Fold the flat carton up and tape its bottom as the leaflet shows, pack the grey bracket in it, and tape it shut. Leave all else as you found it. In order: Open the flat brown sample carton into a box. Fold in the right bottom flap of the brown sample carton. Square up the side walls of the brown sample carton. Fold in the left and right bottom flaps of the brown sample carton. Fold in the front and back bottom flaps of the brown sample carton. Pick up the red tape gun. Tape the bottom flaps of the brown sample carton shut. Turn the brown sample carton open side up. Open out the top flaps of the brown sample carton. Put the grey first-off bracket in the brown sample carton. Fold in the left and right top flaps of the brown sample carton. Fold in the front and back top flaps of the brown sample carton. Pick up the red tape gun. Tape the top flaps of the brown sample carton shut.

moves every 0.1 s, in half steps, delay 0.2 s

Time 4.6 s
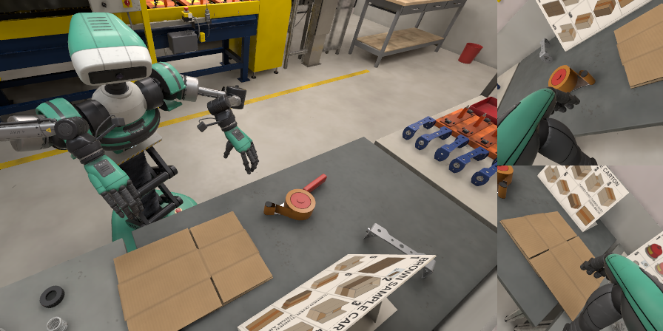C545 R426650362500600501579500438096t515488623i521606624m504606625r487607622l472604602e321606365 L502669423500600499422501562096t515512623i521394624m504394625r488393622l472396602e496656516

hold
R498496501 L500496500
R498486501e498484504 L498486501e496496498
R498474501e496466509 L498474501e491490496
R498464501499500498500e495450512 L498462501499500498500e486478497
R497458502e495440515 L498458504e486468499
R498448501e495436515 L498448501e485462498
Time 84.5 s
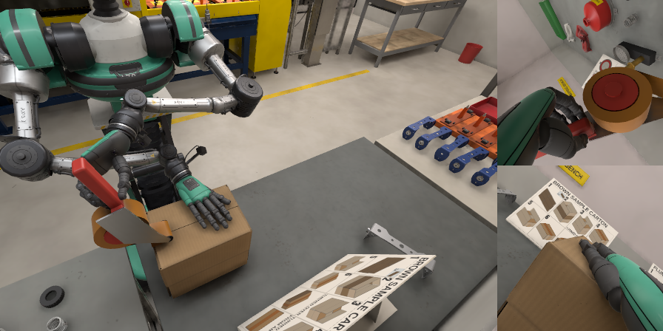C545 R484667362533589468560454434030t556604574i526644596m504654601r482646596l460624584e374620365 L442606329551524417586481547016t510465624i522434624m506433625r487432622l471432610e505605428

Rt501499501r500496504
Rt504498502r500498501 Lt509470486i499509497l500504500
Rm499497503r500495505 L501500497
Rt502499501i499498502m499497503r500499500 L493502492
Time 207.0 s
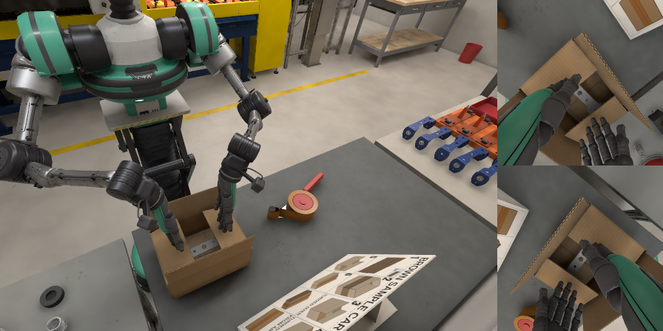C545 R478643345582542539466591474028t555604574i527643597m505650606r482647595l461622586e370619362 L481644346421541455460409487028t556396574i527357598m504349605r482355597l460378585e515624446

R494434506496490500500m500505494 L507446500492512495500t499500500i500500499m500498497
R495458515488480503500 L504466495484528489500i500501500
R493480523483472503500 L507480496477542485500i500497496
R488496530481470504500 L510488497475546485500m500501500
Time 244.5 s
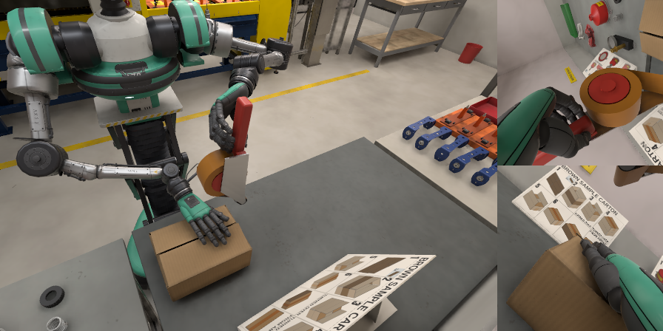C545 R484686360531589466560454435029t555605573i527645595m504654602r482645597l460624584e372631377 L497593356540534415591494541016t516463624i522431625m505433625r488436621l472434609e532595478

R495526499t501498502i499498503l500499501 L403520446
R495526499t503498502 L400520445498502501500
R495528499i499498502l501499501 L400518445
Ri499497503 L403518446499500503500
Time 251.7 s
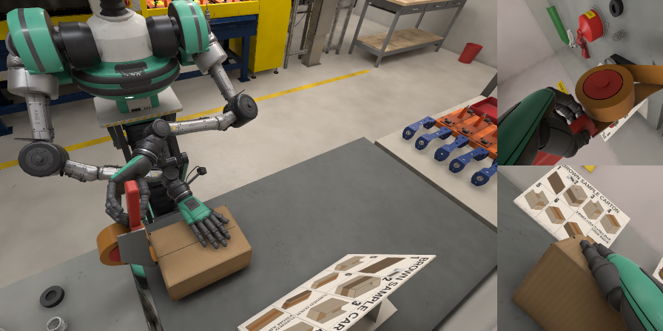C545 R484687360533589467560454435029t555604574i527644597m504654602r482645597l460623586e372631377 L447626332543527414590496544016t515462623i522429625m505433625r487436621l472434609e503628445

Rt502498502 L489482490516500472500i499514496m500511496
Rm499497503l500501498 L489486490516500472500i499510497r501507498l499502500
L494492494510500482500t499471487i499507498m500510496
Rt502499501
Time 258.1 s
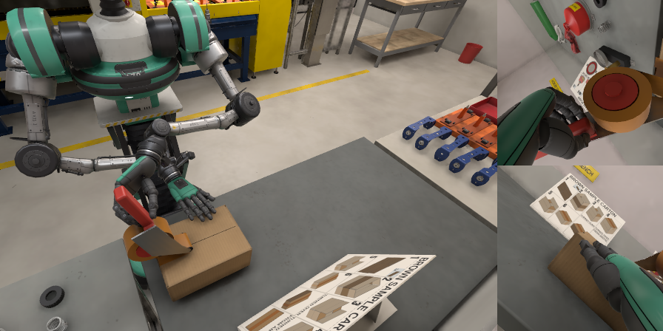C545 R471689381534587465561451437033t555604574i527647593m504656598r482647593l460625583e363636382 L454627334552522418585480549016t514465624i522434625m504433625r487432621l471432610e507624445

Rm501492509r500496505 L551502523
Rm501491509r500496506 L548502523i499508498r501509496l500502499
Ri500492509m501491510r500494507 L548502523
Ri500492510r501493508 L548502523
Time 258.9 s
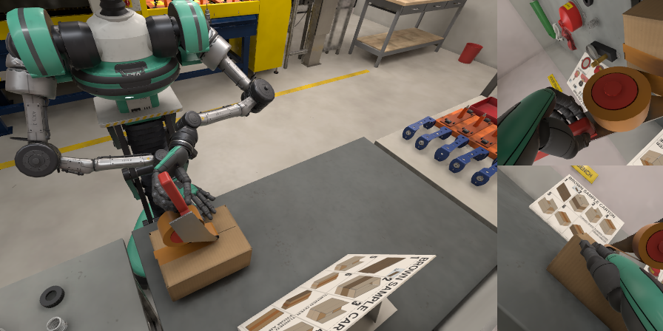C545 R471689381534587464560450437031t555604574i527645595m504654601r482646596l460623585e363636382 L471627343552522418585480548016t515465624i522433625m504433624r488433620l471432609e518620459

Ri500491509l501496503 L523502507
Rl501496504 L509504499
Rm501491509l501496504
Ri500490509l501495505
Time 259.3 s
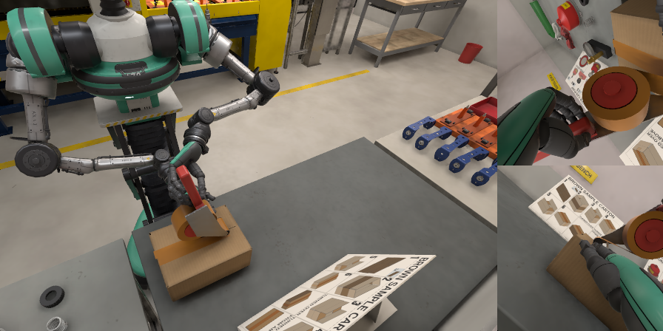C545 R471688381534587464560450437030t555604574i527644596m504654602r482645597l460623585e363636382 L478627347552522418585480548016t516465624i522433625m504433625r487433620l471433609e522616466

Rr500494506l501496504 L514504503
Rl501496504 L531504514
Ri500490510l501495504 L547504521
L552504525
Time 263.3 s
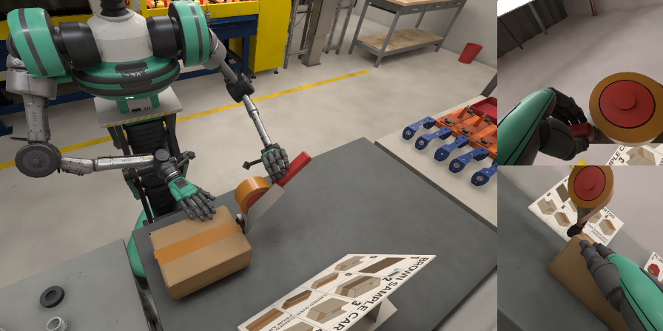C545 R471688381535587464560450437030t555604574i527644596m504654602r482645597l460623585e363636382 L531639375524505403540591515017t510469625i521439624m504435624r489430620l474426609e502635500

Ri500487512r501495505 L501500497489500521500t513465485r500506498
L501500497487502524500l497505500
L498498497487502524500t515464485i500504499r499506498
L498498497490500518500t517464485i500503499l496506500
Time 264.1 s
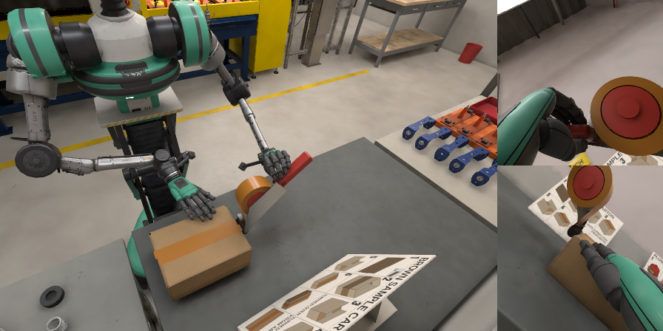C545 R472688381535586464560450437030t555604574i527643597m504653602r482645597l460623585e363636382 L532639376524502403526596508017t507470625i520441623m505434624r489427620l474421609e498638497

L496510498l493508501
L495522496r499507498
Rl500498502 L495530496
L495532496499502505500t522462483i500502500l493507500
L495530496
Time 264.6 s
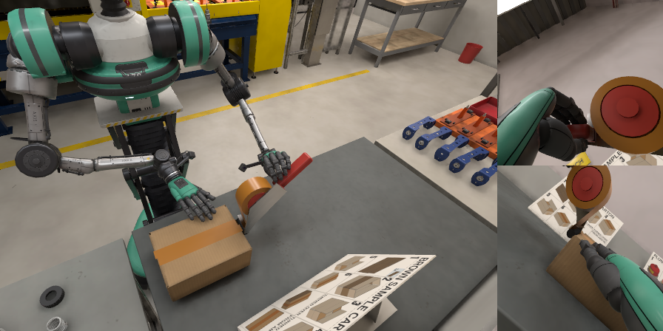C545 R472688381535587464560450437030t555604574i527644597m504653602r482645597l460623585e363636382 L532641376524501403526596508017t507470625i520441623m505434624r488427620l473421609e498639497

Ri500487512l501498503 L495530496
Rm502492508 L495520496496502505500t522462482i500502499l492507500
Lm499505498
hold
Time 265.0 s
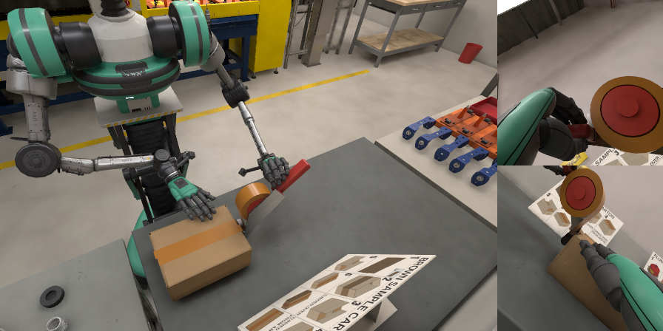C545 R472688381535586464560450437030t555604574i527644597m504653602r482645597l460623585e363636382 L532648376524502403527596509017t507470625i520441623m504434624r488427620l473421609e497640495

Rl501499502 Ll492508500
Ri500487512m502493507
Rl501499501 Le478514490
Lt523461482l492508500e455526483
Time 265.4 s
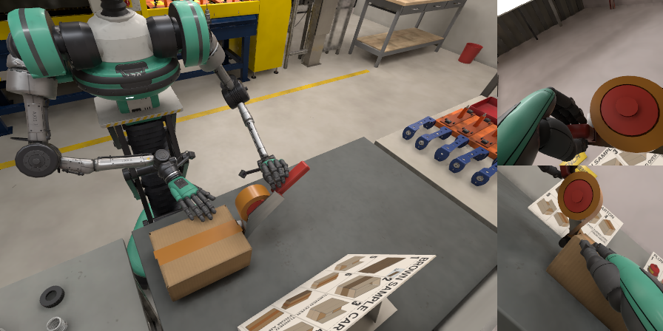C545 R472688381535586464559450437030t555604574i527643597m504653602r482645597l460623585e363636382 L532649376524502403528596508017t507470624i521440623m504434624r488427620l473421609e497640494

L494498494i500501500e439534476
Le436534471
Rl501498502 L495498496l491508500e436530466
Le437526461
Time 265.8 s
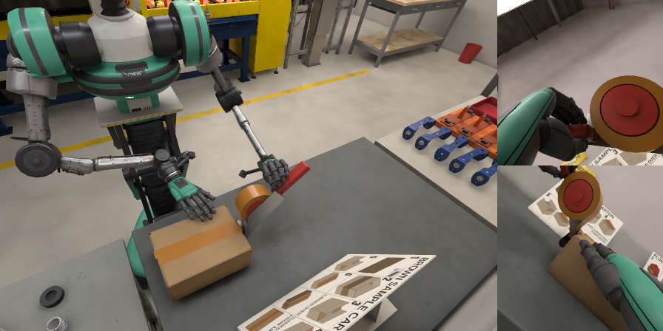C545 R472688381535586464559450437030t555604574i527644597m504653602r482645597l460623585e363636382 L532649376524502403528596509018t508470625i521440623m504434624r488427620l472422609e488645491

Le437522456
Rl500498502 Lr499506499e438520451
L495498496497502507500m500505499e443514448
Ri500487513 L498496497505502492500
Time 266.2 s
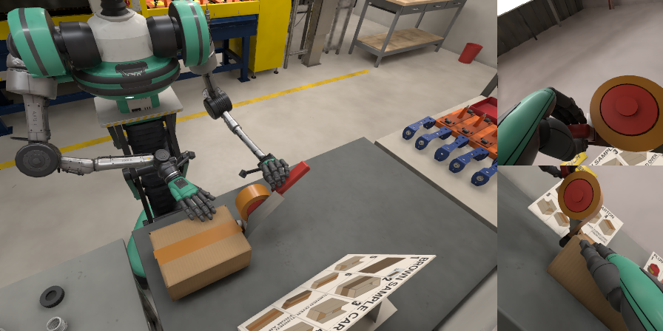C545 R472688381535586464559450437030t555604574i527643597m504653602r482645597l460623585e363636382 L532649376524502403528596509018t508470625i521440623m503434624r488428620l472422609e476649483

L501494497513502476500
L505492501521502464500i500502499l492508500
R494524501i500487512m501493508 L508492502523502461500t519463482i499505498l493508500
R494518501i500488512 L509484504523500461500t516465483i499509497r500506499l495508500
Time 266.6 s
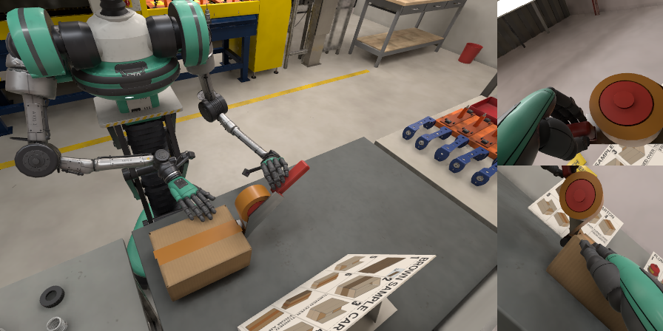C545 R471688381535586464560450437030t555604574i527644597m505653602r482645597l460623585e363636382 L532648376524506403541590516017t512468625i521437624m503433625r487429620l470424609e475650482

R494510501 L505472501521500462500t513468484i499512496m500508497l499506500
R494484501i500488512l500498503e499490487 L503444501517500469500t511470485i499515495l501502500e535486535
R493456500i500487512m501494506e496484477 L503416501512502477500t507472486i499517495r500504499l507502500e538482533
R483436491508500509500i499490508m501494506r500499501l500501499e483474471 L496408498508500482500t503473487i499518494e539480530
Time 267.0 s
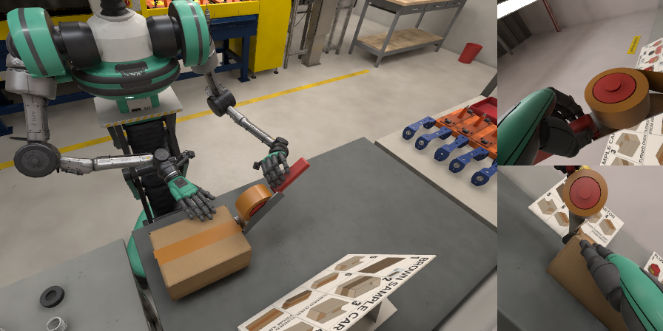C545 R471686381534588465560452437027t555604574i527641600m505651605r483642600l460621587e362635381 L534643376528515405567568530015t524462623i521431625m503433625r487433620l467432610e484646491

R469428479508498509500i499496502m499503496r499503497e468466466 L485420495509500483500t501474487e537476527
R449430465512498512500i500509491m499506493r499504496l500502498e449454461 L470436488509500483500t500474487m501507497r500502500e531478521
R436432454514496515500i500512489m499507493e435444457 L461446481507500484500e530480515
R427434448515496517500i500510491e427436460 L456456477508500486500t499474488r501503499e530480512
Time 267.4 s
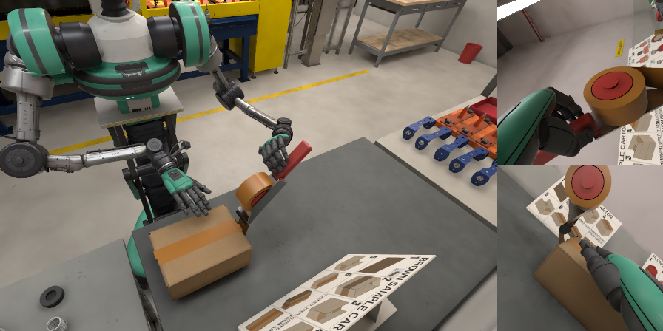C545 R467675379529591469563458435021t555604574i527631608m505648608r483643600l460622586e359631377 L532628376530518406574557534015t524462623i520431625m503433625r487434619l473434610e491643496

R424434447515496517500r500501499e424430466 L457462479508500486500
R424434447515496517500e421424473 L459466478507500484500t498474488
R423434448515496517500m500500499e422420481 L459468478507502484500
R423434448515496517500e427418490 L457466479508502486500t497474488
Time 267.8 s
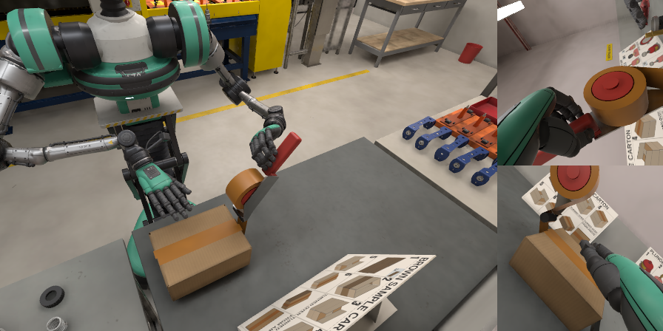C545 R451662369520596479569471434030t555604574i527643597m505654602r482645598l460623585e345619369 L524620371532520407580546538015t523462623i520432625m503433625r488434619l473434610e498638499

R424432447515496514500m500500499 L458464481508500486500
R424432447515496514500 L458466481507500484500t496473488m501508497l501500499
R423434445514496515500 L457466479507500484500
R424434447515496517500 L457466479507502484500t495473488l501501500
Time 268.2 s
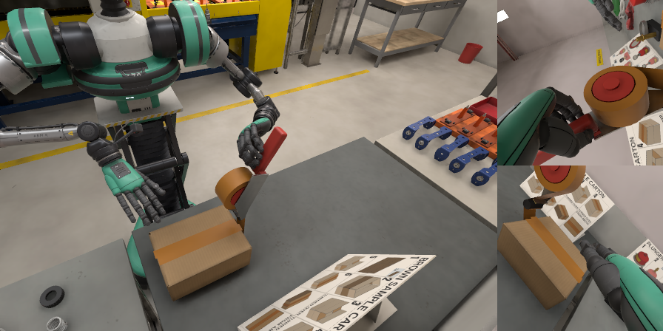C545 R434647358509599491574488434030t555604574i527643597m505653601r482645597l460623585e325598368 L514613366535522409586532540015t522463624i520432625m504433625r487434619l473433609e512626500

R424434447516496516500 L457464479508502486500
R424434447516496516500m500500501 L457464479508502486500
R423436448515496517500 L458462476508500486500
R426440451515496517500 L465460477509500483500t495472486i500516495
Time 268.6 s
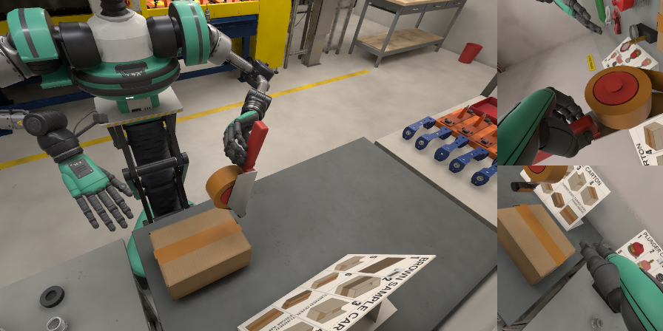C545 R418634347497600501577503436030t555604574i527643597m505654601r482645597l460623585e315587373 L506606361537524410589519541016t520464624i520433624m504433625r487433619l473433610e520619494

R434444455514496515500 L477458477509500483500
R445454463513496513500 L493460476510504489500
R458462472511496510500 L507460477513510495500
R470474481506498506500 L527460479518518503500t494472487
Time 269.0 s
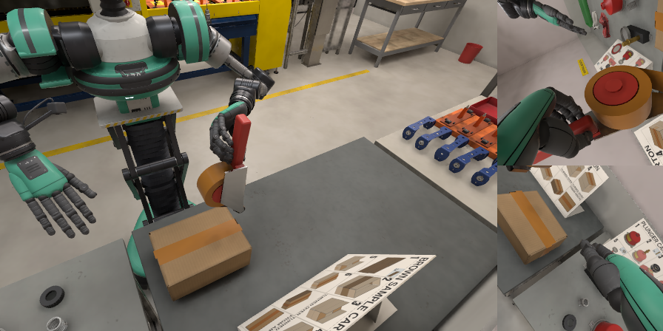C545 R405624339488599509578515439030t555604574i527643597m505653602r482645597l460623585e311582375 L501600357539525411590508542016t519464624i520433624m504433625r487433619l473433610e520622485

R480482486502500503500 L542456480520522509500
R489490493 L556452481522526513500
R493494497 L566448477523528515500
L574446475523528515500t493472487
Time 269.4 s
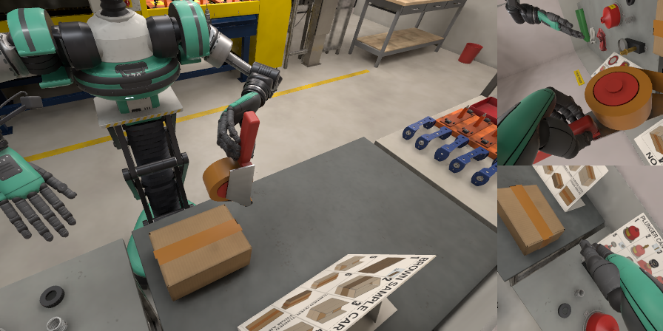C545 R399619335484598512578520441030t555604574i527643597m505653602r482645597l460623585e310581376 L507592352528537411595505532016t519465624i520433624m504433625r487433619l473433610e525614475

L572446476523526515500
L549460485515518510500
hold
R499500503
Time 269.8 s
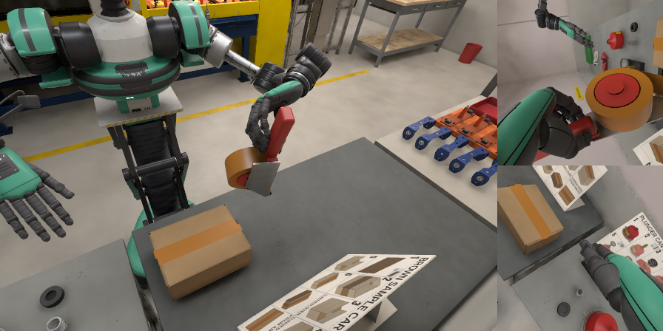C545 R399619335484598512578520441030t555604574i527643597m505653602r482645597l460623585e310581376 L521582347505553416599510512016t517465624i520434624m504433625r487433619l473432610e527602456

hold
hold
hold
Lt493471487l501502499
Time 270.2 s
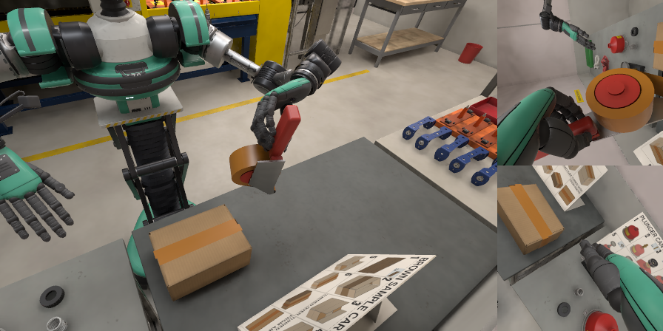C545 R399619335484598512578520441030t555604574i527643597m505653602r482645597l460623585e310581376 L521582347505554416599510512016t517465624i520434624m504433625r487433619l473432610e527602455

R498500501
L500498500
L498498501i501514495l500501500
hold
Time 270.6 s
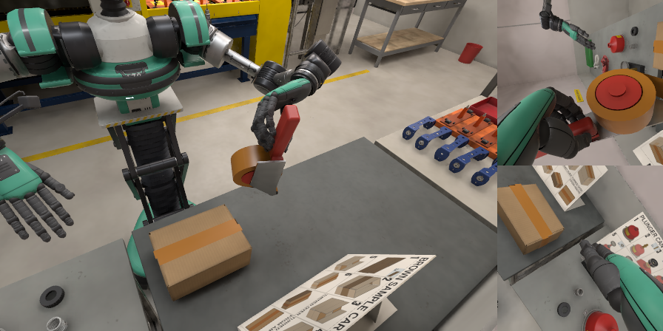C545 R399619335484598512578520441030t555604574i527643597m505653602r482645597l460623585e310581376 L521582347505554416599510513016t516466625i520435624m504434625r487433619l474431609e527602455

hold
Li499512496m500508497r501504499 B500501502
B502504513
B505510530
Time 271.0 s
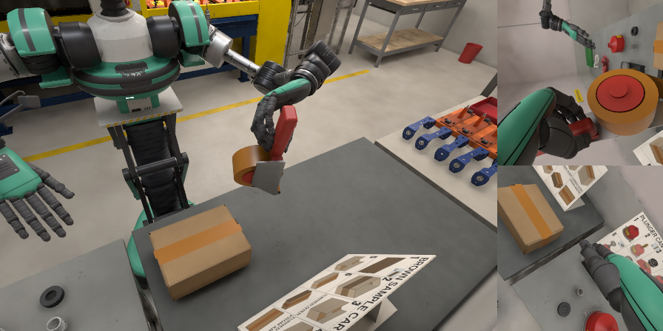C545 R398619335484598512578520441030t555604574i527643597m505653602r482645597l460623585e310581376 L521582347505554416599510513016t515466625i522435624m504434625r488432620l473430609e527602455

L505498504501500502500 B507516547
B508521560
L512500505 B509523568
B510524569
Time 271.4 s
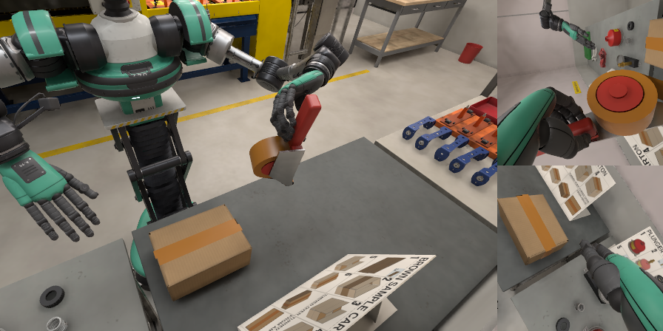C545 R414619334483598511583520448030t555604574i527643597m505653602r482645597l460623585e320581369 L535582358513554417597510522016t515466625i521435624m504433625r488432620l473430609e530602464

B509522565
B507519555
B505513541
B503507523
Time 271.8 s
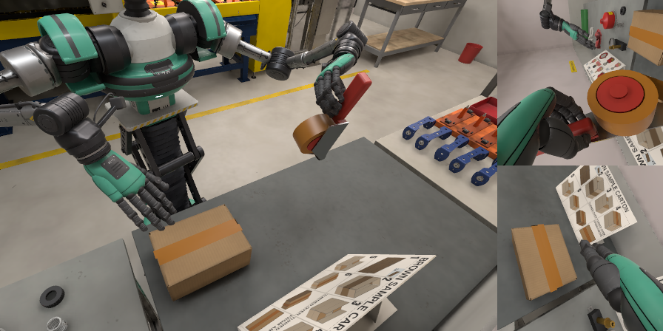C545 R448619339481598507591521465030t555604574i527643597m505653602r482645597l460623585e348581355 L563582385528554421591511540016t515466625i521435624m504433625r488432620l473430609e537602488

hold
hold
Lt497470487i500513496r500504500l499502500
hold
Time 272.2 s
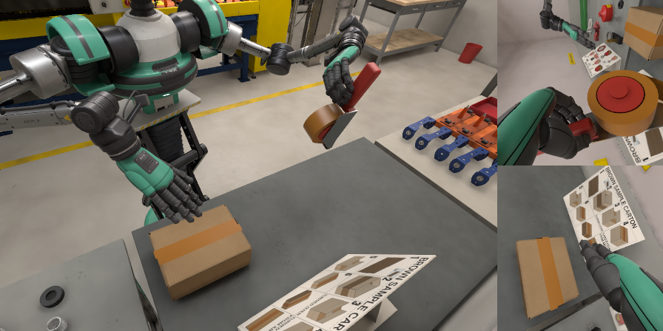C545 R457619342480598506593521470030t555604574i527643597m505653602r482645597l460623585e360581351 L569582395533554422589511545016t514466625i521435624m504433625r488432620l473430609e537602498

hold
hold
hold
hold
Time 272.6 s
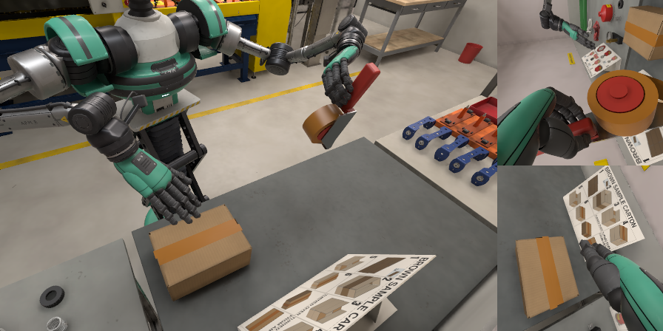C545 R457619342480598506593520470030t555604574i527643597m505653602r482645597l460623585e360581351 L569582394533554423589511545016t515466625i521435624m504433625r488432620l473430609e537602498

L497496502498498501500
L497498511492486502500
L498500520483474503500
L499500526479466503500
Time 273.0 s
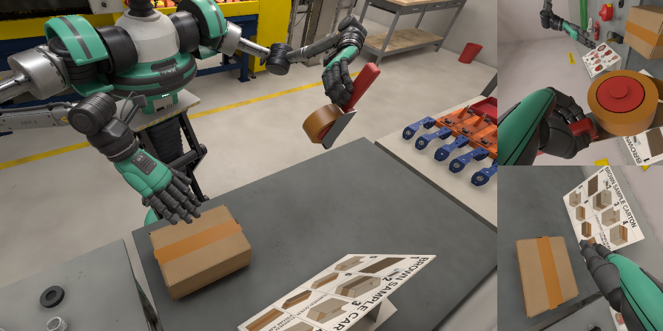C545 R457619341481598506593520470030t555604574i527643597m505653602r482645597l460623585e360581351 L568582394534554422588511546016t515466625i521435624m504433625r488432620l473430609e537602498

L497500527476466503500
L497500527476466503500
L496502525477466504500
L496508525477466504500e468522561
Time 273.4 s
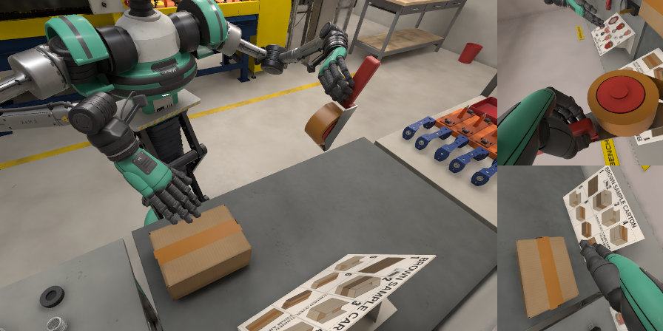C545 R457619342481598506593520470030t555604574i527643597m505653602r482645597l460623585e360581351 L569582399551543425575521563016t514466625i521436624m504433625r488432620l473430609e534608510

L496518525477466504500e464526554
L497528523476466503500t498470487r500505499l499503500
L498536520478468502500
L496546516480472502500
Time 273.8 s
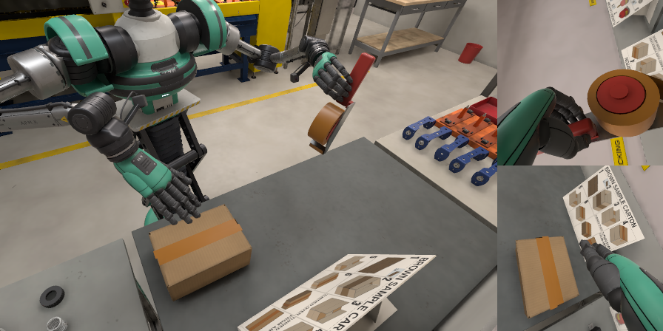C545 R457619342481598506593520470030t555604574i527643597m505653602r482645597l460623585e360581351 L570586405569532435555536576017t514467625i521436624m504434625r488432620l473430610e525614525

L497558514480474502500
L498576513481474504500t499469486l500504499
L499594514483474503500
L499608514483474503500e372592460
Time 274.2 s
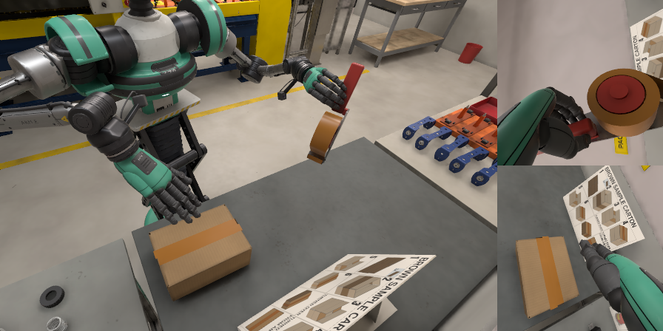C545 R457619342481598506593520470030t555604574i527643597m505653602r482645597l460623585e360581351 L570597409580525445539547579017t514467625i521436624m504434625r488432620l472430610e511631524

L499616514484474505500e365578452
L499612510488478512500e378560447
L499604505493482520500
L500600500497486530500
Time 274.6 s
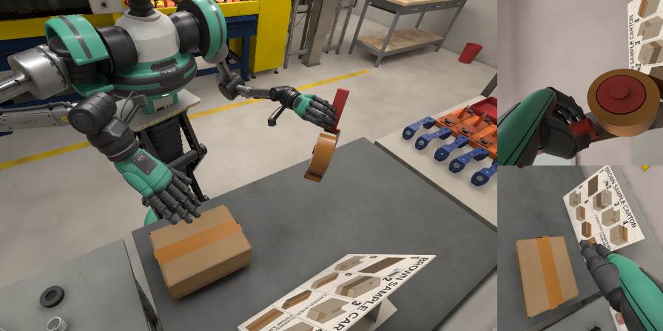C545 R457619342481598506593520470030t555604574i527643597m505653602r482645597l460623585e360581351 L570617412587523456526556579016t514467625i521436624m504434625r488432620l473430609e492644518

L499600498498490536500
L499594498500490539500e451510452
L499584498501490541500e457508447
L501568497503490540500e461506437
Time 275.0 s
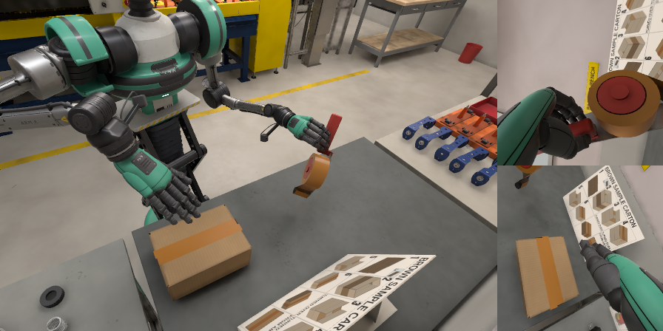C545 R457619342481598506593520470030t555604574i527643597m505653602r482645597l460623585e360581351 L570639413584540463506560580017t514467625i521436624m504434625r488432620l473430609e475650509

L501556497503492540500e473502442
L501542497503492540500e491500457
L502530499501490541500e509500472
L503528501501490541500e522500482
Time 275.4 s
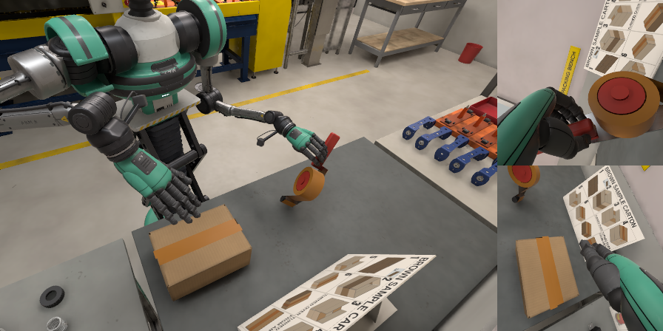C545 R457619342481598506593520470030t555604574i527643597m505653602r482645597l460623585e360581351 L570655412569566470482556581017t514467625i521436624m504434625r488432620l473430609e468651496

L504526500501490541500e533498492
L504528500503492540500e535496493
L504532500503492540500t500469486m501507497r500505498l499503500e526496477
L504536500501492541500e524496474
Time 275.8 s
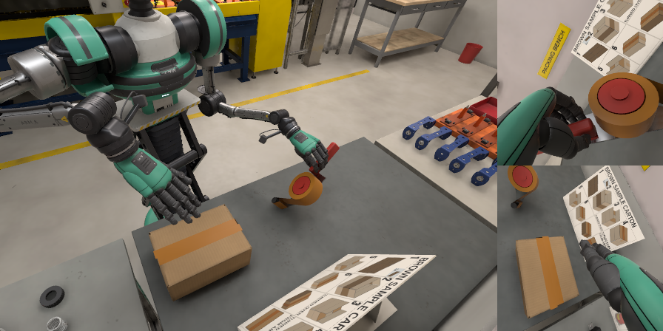C545 R457619342481598506593520470030t555604574i527643597m505653602r482645597l460623585e360581351 L571662412549584476462545580017t514467625i521436624m504434625r488432620l473431609e474651493

L503540498501492541500e537496492
L504544500503494540500e553494511
L505548501503494540500e553490511
L507548503501492541500i499514494r501504499e553488511
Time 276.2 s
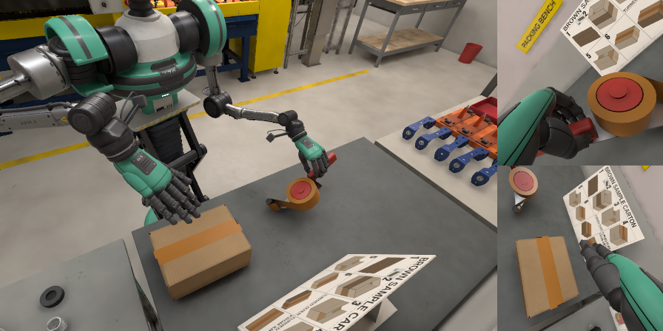C545 R457619341481598506593520470030t555604574i527643597m505653602r482645597l460623585e360581351 L570670412528594480448533579016t515466625i521435624m504434624r487433620l472431609e478650490

L505548501500492539500e549486504
L505550501501494537500e546486503
L504546500502494534500e542484501
L505540501501494530500e535486496
